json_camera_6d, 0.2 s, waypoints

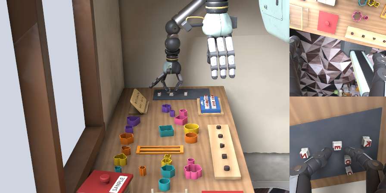R 136 -41 2147, 0 94 35, -98 -7 18, 21, tips 0 -20 145, 23 103 129, 0 19 147, -23 98 133. L 198 -86 1165, 5 94 33, -8 -33 94, 126, tips 0 76 145, 23 -74 147, 0 -74 147, -23 -74 147. Base. Camera 726, -5 -94 -33
{"right": {"position": [0.136, -0.041, 2.147], "rotation": [-0.190, 0.342, -0.920, -0.982, -0.068, 0.177], "gripper": 0.021, "thumb": [0.000, -0.020, 0.145], "index": [0.023, 0.103, 0.129], "middle": [0.000, 0.019, 0.147], "ring": [-0.023, 0.098, 0.133]}, "left": {"position": [0.198, -0.086, 1.165], "rotation": [-0.996, 0.074, -0.057, -0.079, -0.329, 0.941], "gripper": 0.126, "thumb": [0.000, 0.076, 0.145], "index": [0.023, -0.074, 0.147], "middle": [0.000, -0.074, 0.147], "ring": [-0.023, -0.074, 0.147]}, "base": [0.000, 0.000, 0.000]}

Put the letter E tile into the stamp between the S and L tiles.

{"right": {"position": [0.136, -0.029, 2.151], "rotation": [-0.232, 0.347, -0.909, -0.973, -0.086, 0.215], "gripper": 0.021, "thumb": [0.000, -0.020, 0.145], "index": [0.023, 0.103, 0.129], "middle": [0.000, 0.019, 0.147], "ring": [-0.023, 0.102, 0.129]}, "left": {"position": [0.198, -0.086, 1.165], "rotation": [-0.996, 0.075, -0.057, -0.079, -0.330, 0.941], "gripper": 0.126, "thumb": [0.000, 0.076, 0.145], "index": [0.023, -0.074, 0.147], "middle": [0.000, -0.074, 0.147], "ring": [-0.023, -0.074, 0.147]}, "base": [0.000, 0.000, 0.000]}
